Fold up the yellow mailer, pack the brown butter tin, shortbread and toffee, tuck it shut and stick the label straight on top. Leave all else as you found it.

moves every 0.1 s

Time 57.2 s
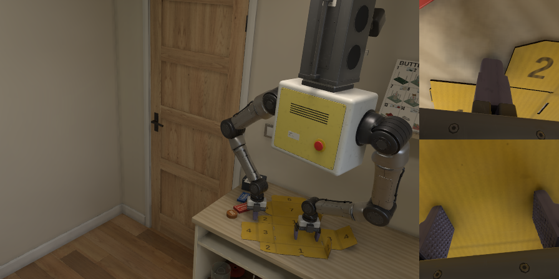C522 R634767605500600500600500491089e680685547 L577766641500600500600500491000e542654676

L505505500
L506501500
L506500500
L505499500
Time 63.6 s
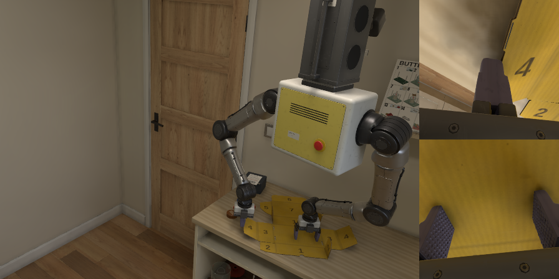C522 R634767605500600500600500491089e680684547 L558757616499600500600501491000e532654668

L523478498e505496509
L528481498
L532486498
L533492497
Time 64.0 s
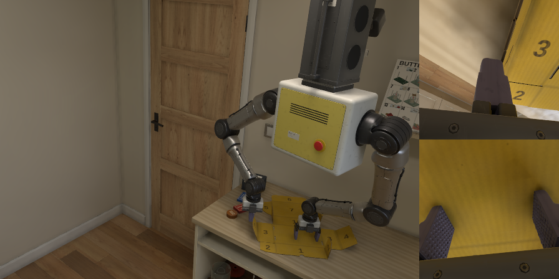C522 R634767605500600500600500491089e680685547 L569749615499600500600501491000e534653671

L525494485
L509492466
L497494448e502524475
R502509498 L496499447e505527470
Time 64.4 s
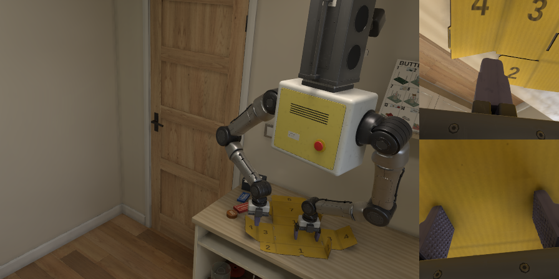C522 R634767605500600500600500491089e680685547 L572746600500600500600500491000e536661665

L499514455
L499532467
L500539482
L500536493e511515485
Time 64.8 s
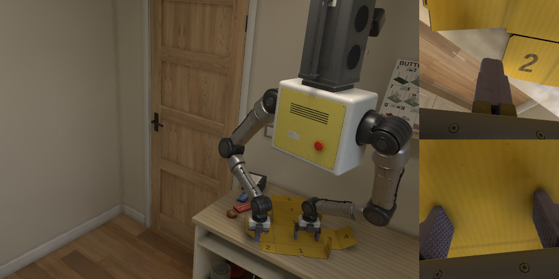C522 R634767605500600500600500491089e679685547 L572759588500600500600500491000e539672652

L501528499e511510492
L503521500e509507494
L504512500e506505496
L505505500
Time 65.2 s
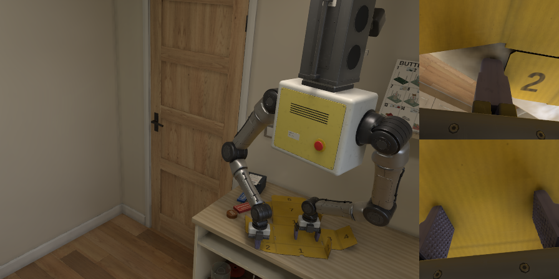C522 R634767605500600500600500491089e680685547 L573767588500600500600500491000e543675649

L505500500
L506499499
L505499499
L504497499
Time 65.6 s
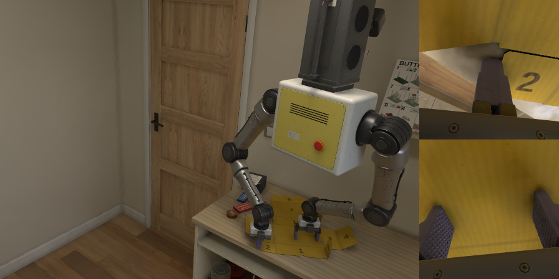C522 R634767605500600500600500491089e680685547 L574767588499600500600501491000e544676649

L504494499
L505490499
L507486499
L509482499
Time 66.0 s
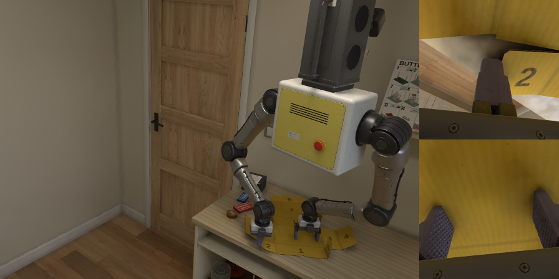C522 R634767605500600500600500491089e680685547 L575762588499600500600501491000e543675650

L513480499e502498506
L517479498e505499506
L522481498e508501504
L527483497
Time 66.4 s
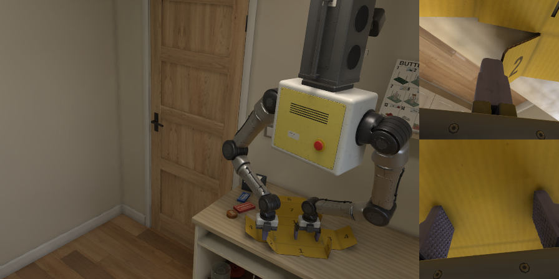C522 R634767605500600500600500491089e680684547 L580754587499600500600501491000e544674652

L531488497
L533494497
L533501497
L531508497
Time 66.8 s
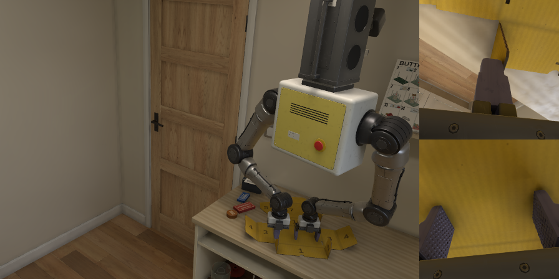C522 R634767605500600500600500491089e679685547 L594751586500600500600500491000e551677651

L528511498e523511494
L527515498
L523519498
L518522499
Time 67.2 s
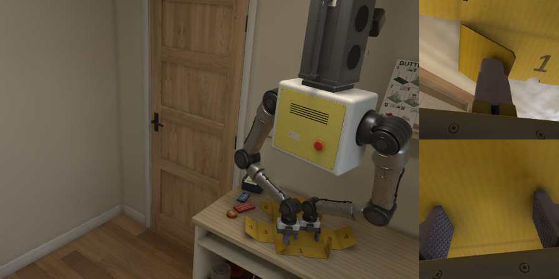C522 R634767605500600500600500491089e680685547 L605758585500600500600500491000e560682647

L512522499
L507519500
L501504500e504501500
L495484500e496496508
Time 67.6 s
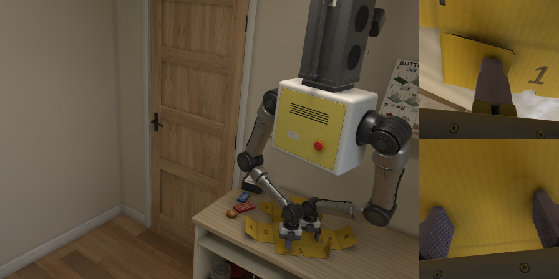C522 R634767605500600500600500491089e680685547 L607762585500600500600500491000e563684645

L486470501e486492512
L476463502e478488514
L474467502
L479475501
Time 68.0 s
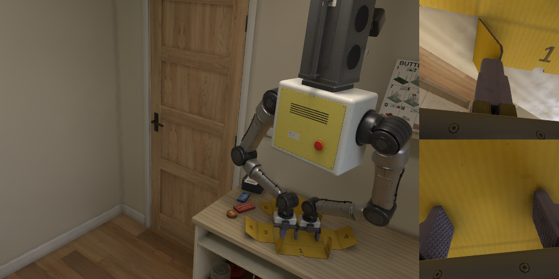C522 R634767605500600500600500491089e680685547 L598748585500600500600500491000e555679650

L488486500
L495495500
hold
hold
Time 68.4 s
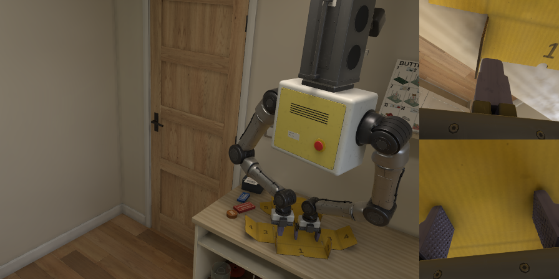C522 R634767605500600500600500491089e680685547 L596746586500600500600500491000e553678651

hold
hold
hold
L497499489
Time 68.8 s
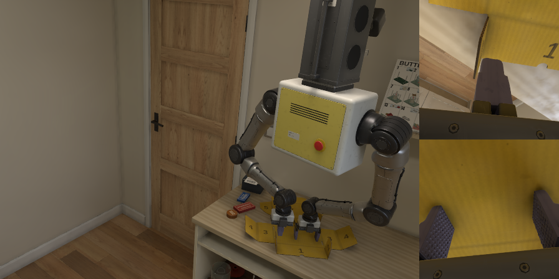C522 R634767605500600500600500491089e680685547 L596746586500600500600500491000e553678651

L494500477
L491503466e502511476
L491509464e504512473
L493523473e505510476
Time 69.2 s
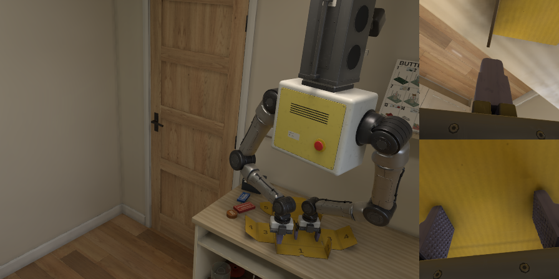C522 R634767605500600500600500491089e679685547 L593749571500600500600500491000e553682642

L496533487e505507484
L499525502e504503496
L500508508
L500496511
